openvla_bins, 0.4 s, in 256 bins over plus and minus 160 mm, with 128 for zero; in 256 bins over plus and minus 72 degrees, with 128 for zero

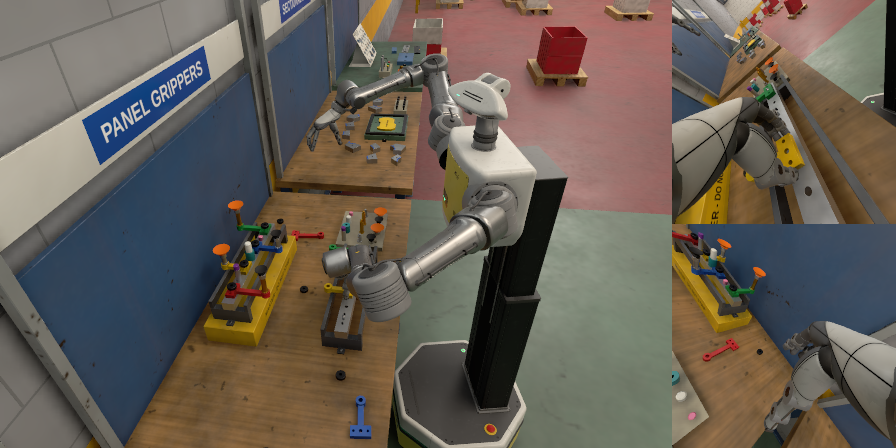R -40 -326 1828, 5 81 58, -97 18 -17, 104, tips 9 -10 133, 25 112 135, 7 113 135, -11 113 131. L 42 213 1459, 2 81 59, -18 58 -79, 50, tips 13 -17 134, 25 -83 135, 7 -83 135, -11 -47 60. Base. Camera 1134, -5 -81 -58

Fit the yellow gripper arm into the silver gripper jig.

128 128 128 128 128 128 255 128 128 128 128 128 128 128 128 128 128 128 128 129 134 132 128 128 128 86 128 128 128 128 128 128 128 128 128 128 128 128 128 128 128
